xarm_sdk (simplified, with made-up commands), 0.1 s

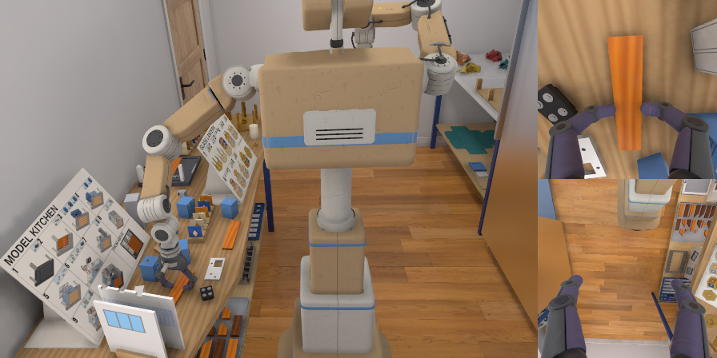R 391 -120 398, 0 0 -100, 0 100 0, 126, tips 0 -74 146, 0 74 147. L -220 505 5, 0 0 -100, 17 99 0, 31, tips 0 25 130, 0 -23 130. Base. Camera -1222 81 959, 87 10 -49, 7 -100 -7
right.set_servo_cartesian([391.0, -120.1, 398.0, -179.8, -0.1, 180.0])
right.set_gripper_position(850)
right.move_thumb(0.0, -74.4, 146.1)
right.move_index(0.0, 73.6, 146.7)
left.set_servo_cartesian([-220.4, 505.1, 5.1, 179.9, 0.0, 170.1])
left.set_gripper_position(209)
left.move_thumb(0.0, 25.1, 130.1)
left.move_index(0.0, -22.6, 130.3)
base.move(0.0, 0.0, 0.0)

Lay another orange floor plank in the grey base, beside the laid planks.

right.set_servo_cartesian([391.1, -120.1, 398.0, -179.8, -0.2, 180.0])
left.set_servo_cartesian([-219.2, 505.9, 24.3, 180.0, 0.0, 168.6])
left.set_gripper_position(109)
left.move_thumb(0.0, 16.2, 126.0)
left.move_index(0.0, -9.5, 124.3)
base.move(0.1, 0.0, 0.0)
